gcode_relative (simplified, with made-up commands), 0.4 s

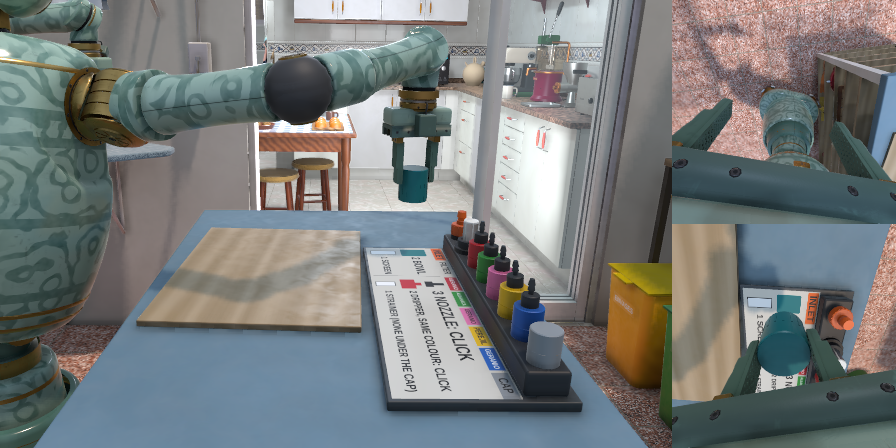R 325 -665 164, 1 1 -100, 58 -81 0, 50. L 440 130 231, 0 0 -100, 0 -100 0, 110. Base. Camera -680 -855 384, 91 30 -30, 32 -95 1

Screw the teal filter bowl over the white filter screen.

T1 G91 G1 X-12.5 Y-46.0 Z7.1 A-0.3 B-0.3 C15.7 S46.1
